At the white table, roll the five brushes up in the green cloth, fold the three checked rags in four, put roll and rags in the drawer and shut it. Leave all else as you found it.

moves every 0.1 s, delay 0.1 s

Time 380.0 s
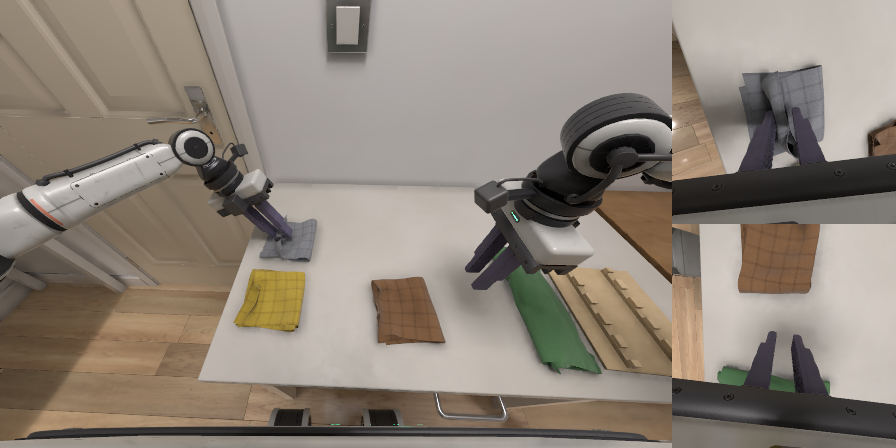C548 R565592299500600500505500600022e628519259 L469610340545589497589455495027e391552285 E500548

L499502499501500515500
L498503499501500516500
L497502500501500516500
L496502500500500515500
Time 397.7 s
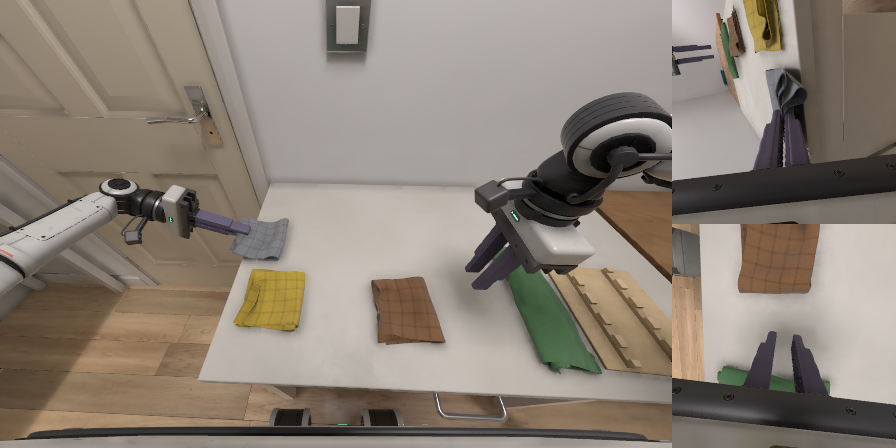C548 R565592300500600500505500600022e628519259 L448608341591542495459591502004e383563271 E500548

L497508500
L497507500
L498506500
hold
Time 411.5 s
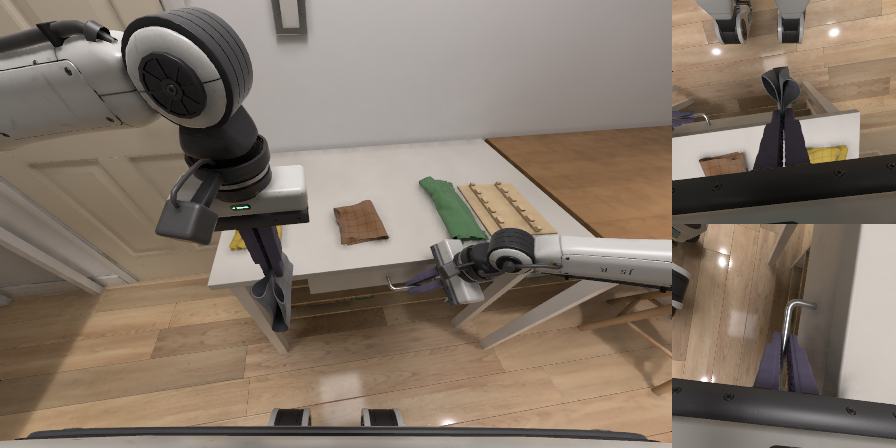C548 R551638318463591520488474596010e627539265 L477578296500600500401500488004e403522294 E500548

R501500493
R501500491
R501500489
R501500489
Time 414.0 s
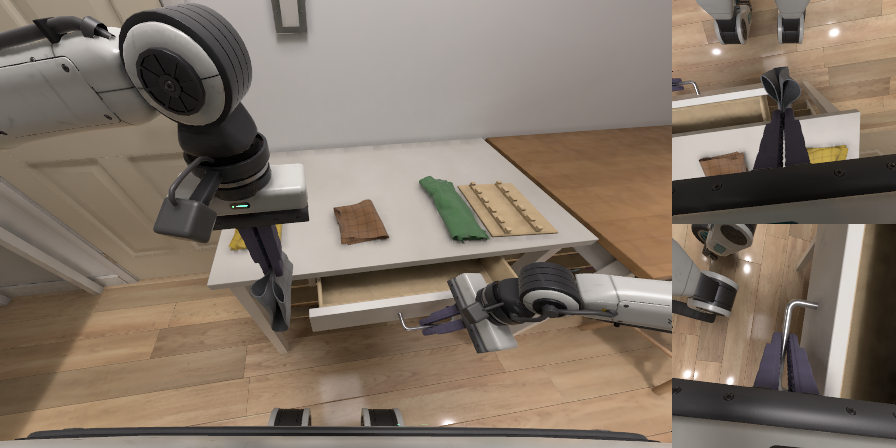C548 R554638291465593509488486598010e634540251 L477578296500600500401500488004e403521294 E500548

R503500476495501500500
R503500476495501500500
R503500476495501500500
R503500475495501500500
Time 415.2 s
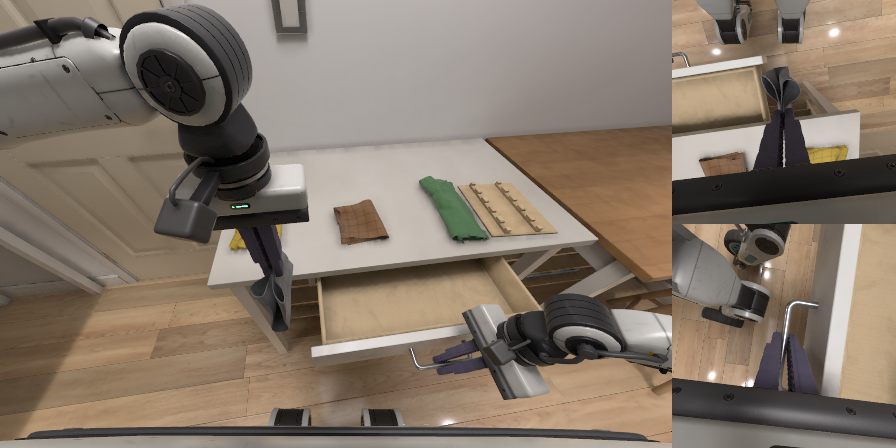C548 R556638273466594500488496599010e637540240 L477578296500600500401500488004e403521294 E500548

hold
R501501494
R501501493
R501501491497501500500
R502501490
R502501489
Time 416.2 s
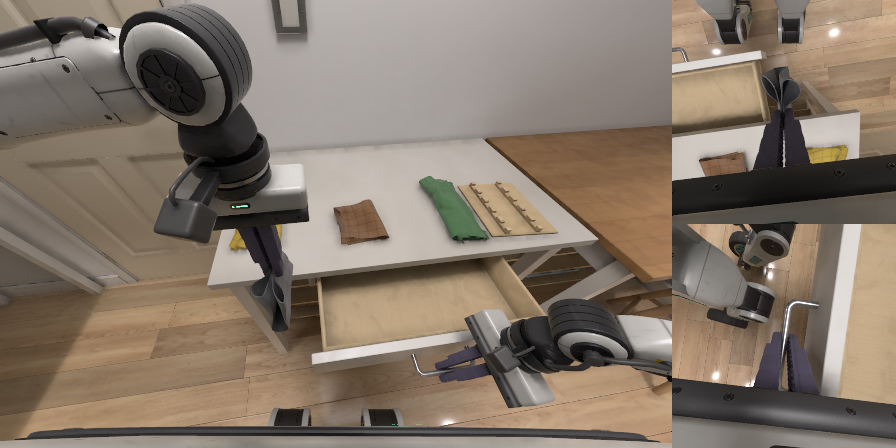C548 R556638270466594498488498599010e637540238 L477578296500600500401500488004e403521294 E500548

R502501489
R502501489497502500500
R502501489
R502501489497502500500
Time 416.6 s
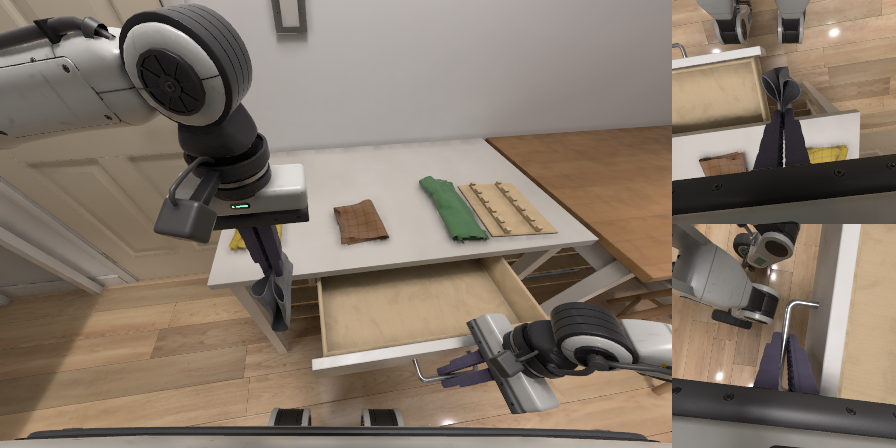C548 R557638268466594496488500599010e637540237 L477578296500600500401500488004e403521294 E500548

R502501489
R502501489496502500500
R502501489
R501501489
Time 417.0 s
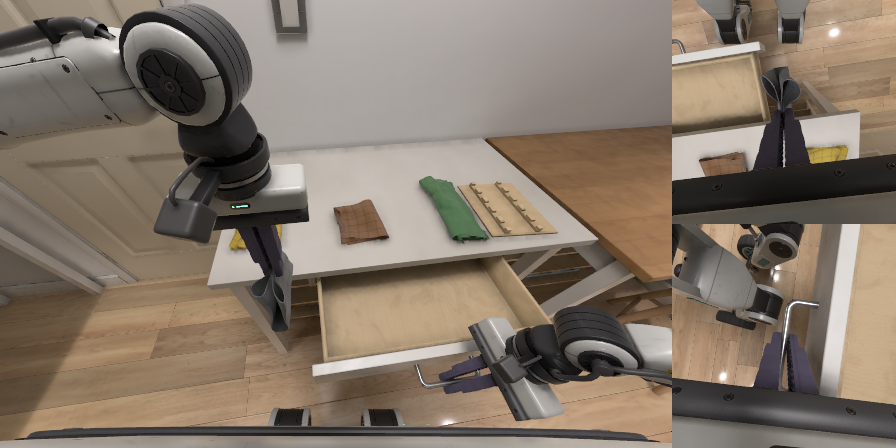C548 R557638265466594494488502599010e638540235 L477578296500600500401500488004e403521294 E500548

R502501489497502500500
R501501489
R501501489497502499500
R501501489496502500500
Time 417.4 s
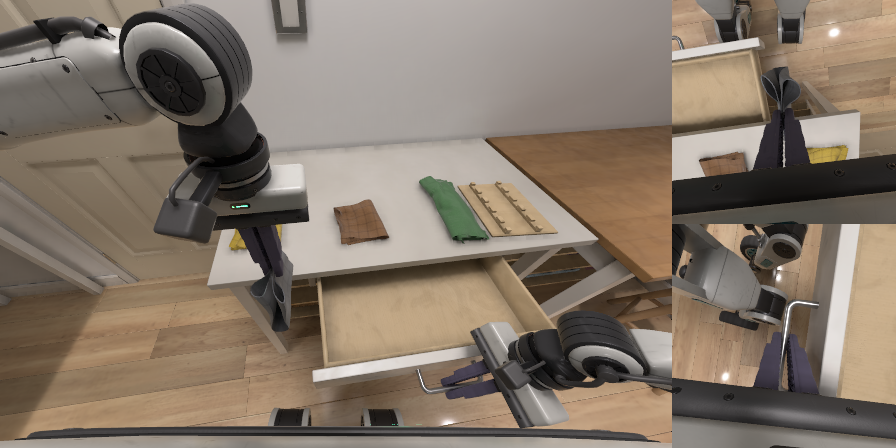C548 R557638263466594493488503599010e638540234 L477578296500600500401500488004e403521294 E500548

R501501489
R501501489497502500500
R501501488
R501501489497502500500
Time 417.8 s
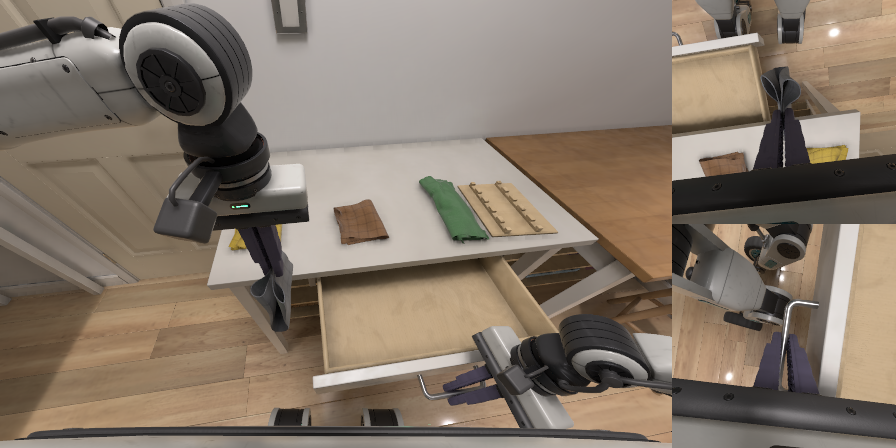C548 R557638261466594492488504599010e638540233 L477578296500600500401500488004e403521294 E500548

R501501489496502500500
R501501489
R501501489497502500500
R501502489497502500500
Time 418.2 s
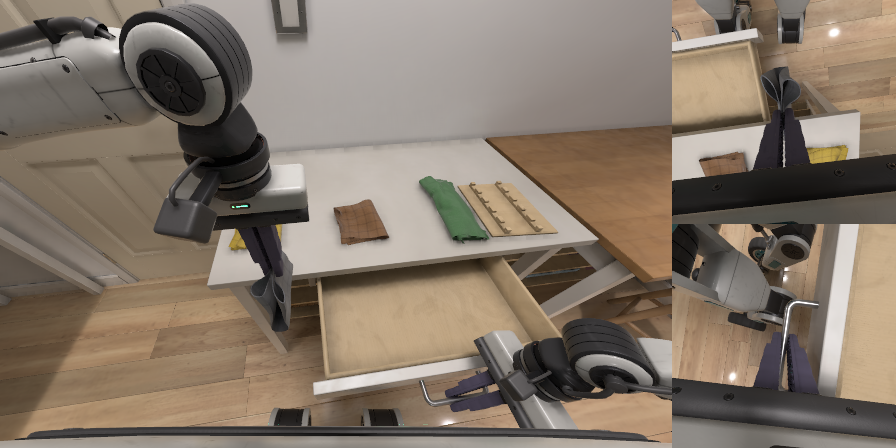C548 R558638258467594490488506599010e638539232 L477578296500600500401500488004e403521294 E500548

R501502489497502500500
R501502489497502500500
R501502489497502500500
R501502489496502500500
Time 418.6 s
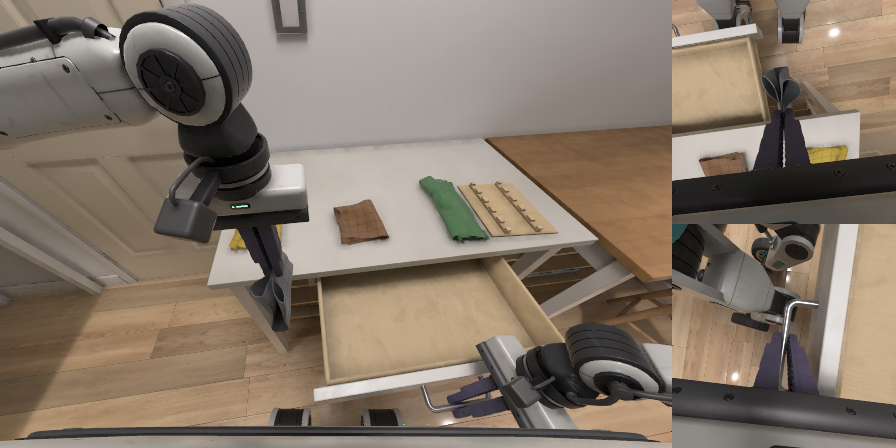C548 R558638256467594489488508599010e638539231 L477578296500600500401500488004e403521294 E500548

R501502488
R501502489497502500500
R501502489497502500500
R501502491
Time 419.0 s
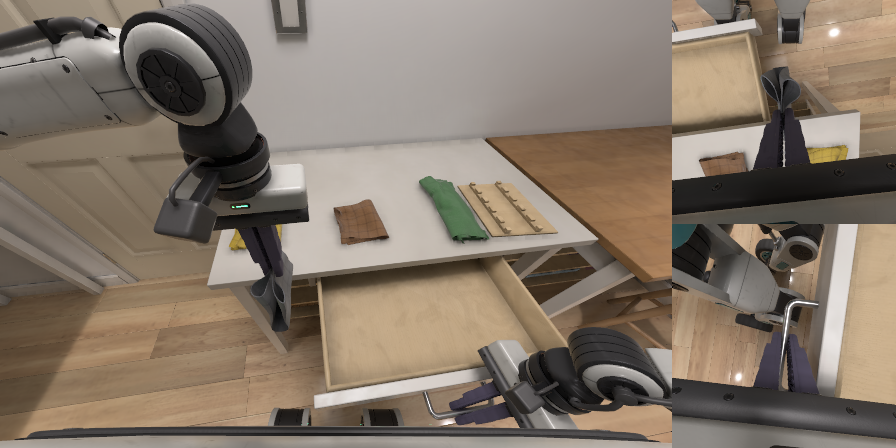C548 R558638254467594487488510599010e638539230 L477578296500600500401500488004e403521294 E500548

R501502492
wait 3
R500500500500500500500
hold
hold
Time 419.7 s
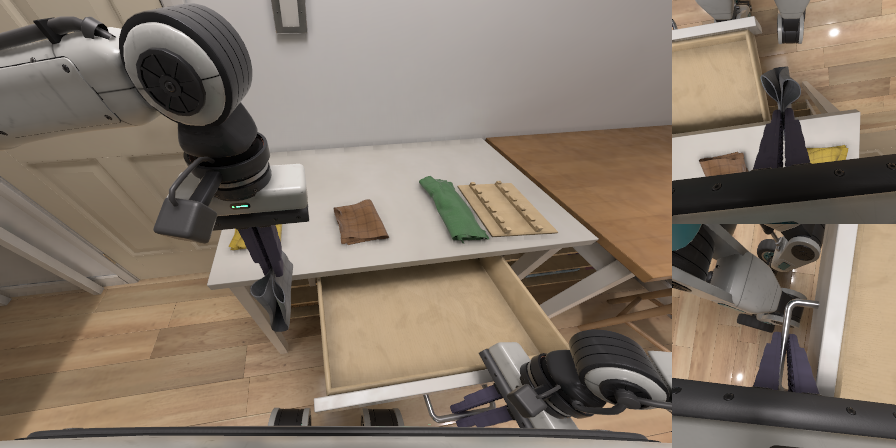C548 R558638253467593486488510599010e638539229 L477578296500600500401500488004e403521294 E500548

hold
R500500500500500500514
hold
hold
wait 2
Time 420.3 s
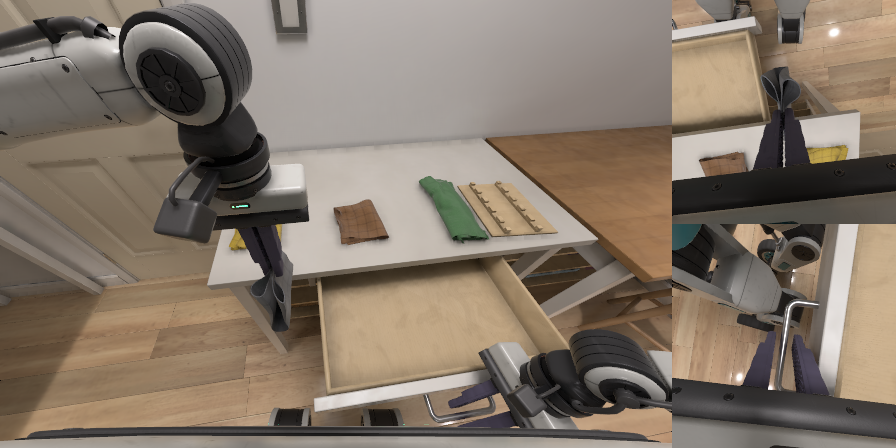C548 R558638253467593486487510599024e638539229 L477578296500600500401500488004e403521294 E500548

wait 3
R501500497499501500500
R501500496498502500500
R501498497497502502500 L501500501
R502495499498501503500
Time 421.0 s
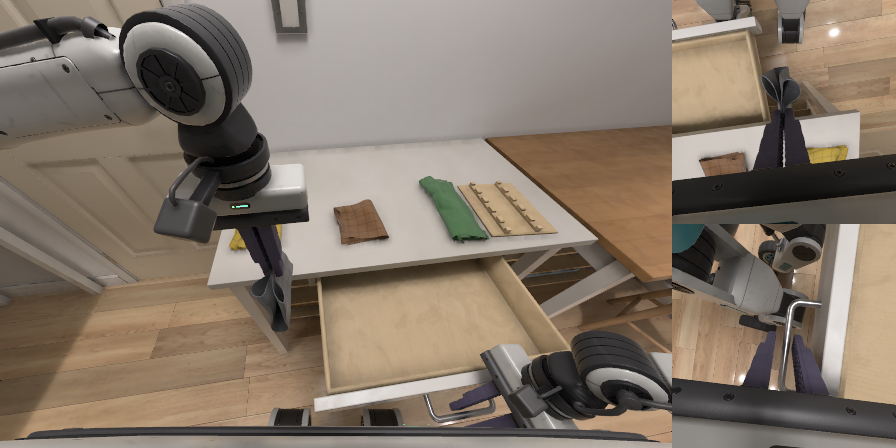C548 R558638252466593485489512599024e638539229 L477578296500600500401500488004e403521294 E500548

R504492500498501505500 L501500500
R504489501497501506500 L502500500
R506487502497502506500 L503500500500500499500
R508485502497502505500 L504501501
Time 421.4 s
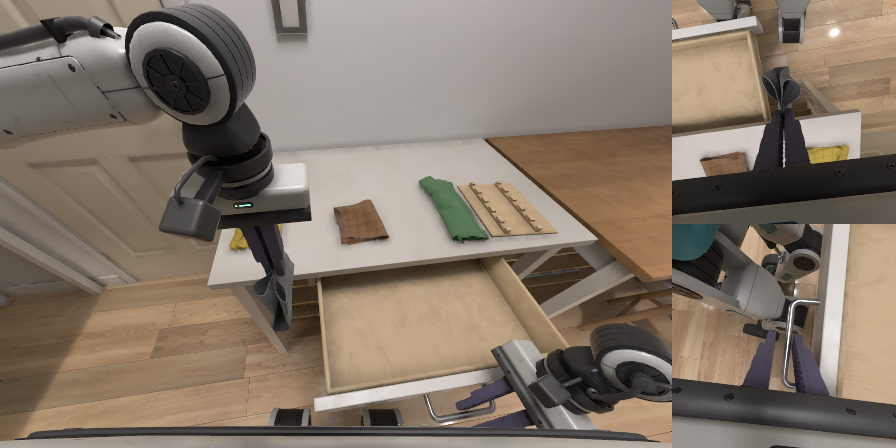C548 R560634252459589482490515598024e638538222 L478578297500600500401500488004e404521294 E500548

R510483502498502504500 L506501501500500499500
R512481504498502502500 L507501501500500499500
R514480505498503501500 L508502501501500498500
R515479505498503501500 L508502501501500498500
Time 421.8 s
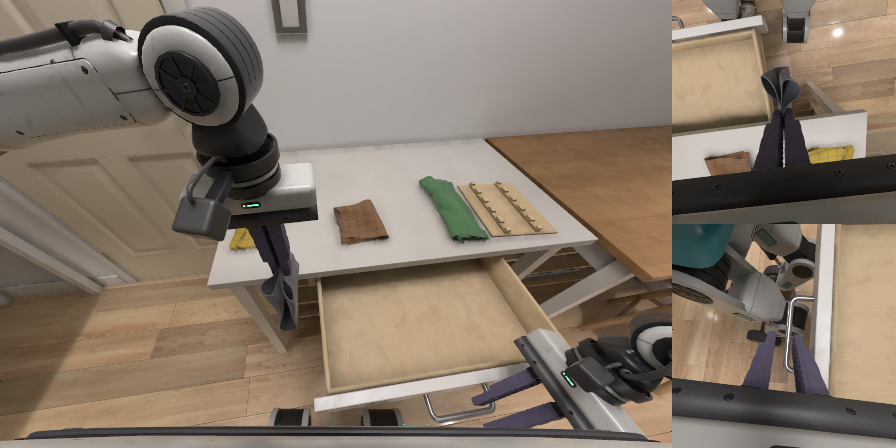C548 R565626253454587481493518598024e637536212 L481578297502600500401502488004e405522295 E500548

R515479506498503501500 L509501501500500498500
R515480508498504500500 L510501501500500498500
R513481514498506498500 L511502501500501498500
R512482520498508497500 L512503502500501498500
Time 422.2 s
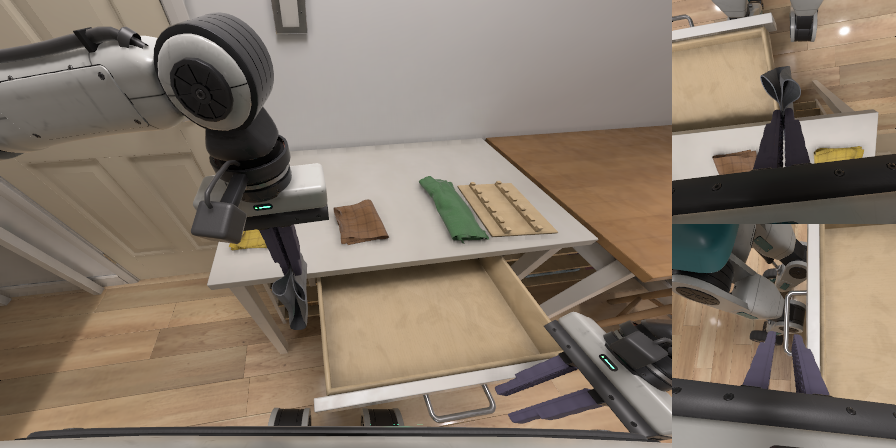C548 R572616256452586482499520598024e636535205 L485579297505600500401505488004e407523296 E500548

R510483528498510495500 L514504503501500498500
R508484533498512493500 L516504502501500498500
R508485537499513492500 L516504502500500498500
R508485538499514492500 L516504502500500498500
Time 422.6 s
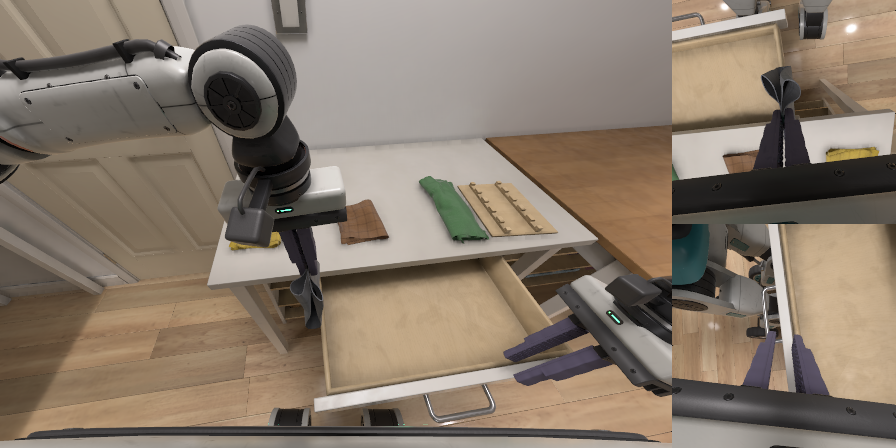C548 R577608271458590488519522596024e637536213 L492581298508600501401508488004e412524299 E500548

R507485538499514493500 L517504502500500498500
R507486538499514493500 L517504502501500497500
R508486538498514492500 L517504503
R508485538498514492500 L516504503500500498500
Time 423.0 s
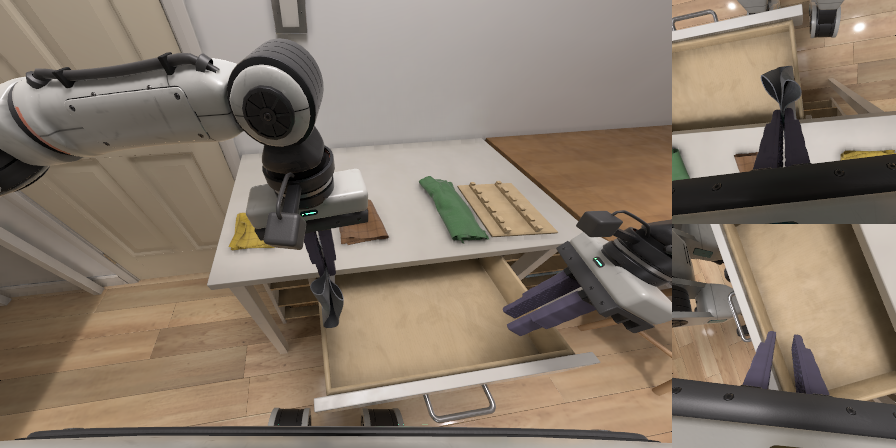C548 R580602286466594493539521589024e638535223 L499582299511599502401511488004e416525300 E500548

R508485537499514492500 L517504502500500498500
R507485537499514492500 L517504502501500497500
R506486537499514493500 L518505502
R506488538499514493500 L520506503500500498500
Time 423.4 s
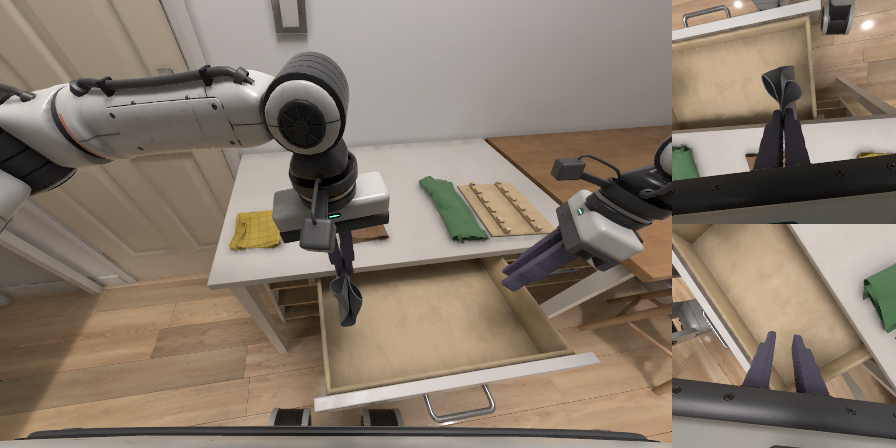C548 R583595303476597496560518578024e637535238 L506584300514599502402514488004e422526302 E500548

R505491536499513494500e490493532 L524507503500500497500
R503493536499513494500e489491530 L527507504
R502496535500514495500 L530508504501500497500e524501503
R501498535500514496500 L532509505
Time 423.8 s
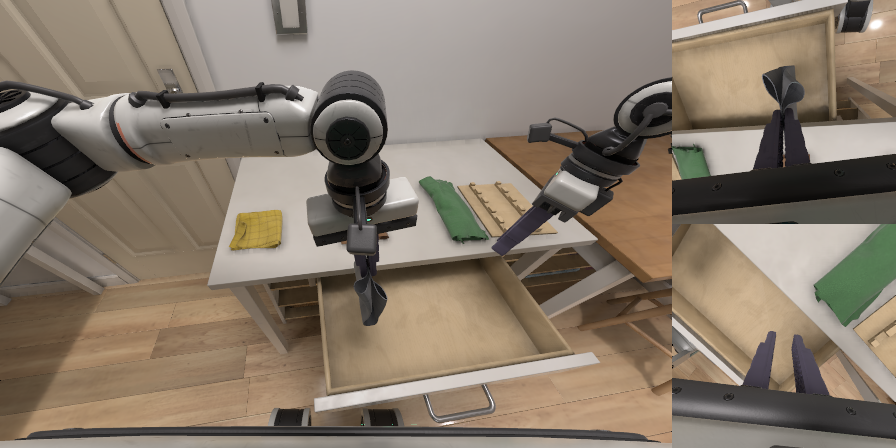C548 R586591321485599498578513561024e632531256 L519588302517598502402517488004e433527304 E500548

R500498534500514496500 L532509505501500497500
R499498535500513496500 L533510505500501497500
R500499535500513496500 L533510505500501497500
R500499535500514496500 L533510505501500497500
